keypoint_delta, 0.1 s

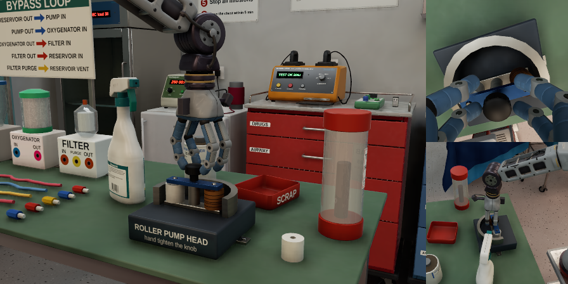R -26 212 817, 0 100 -1, 73 0 -68, 39, tips 18 -27 146, 18 28 147, -18 27 146, -18 -27 146. Base. Camera 352, 0 20 98, 100 0 0

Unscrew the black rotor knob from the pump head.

R504500492530500517474500483t500500500i500500500m500499500r500500500 B500500500
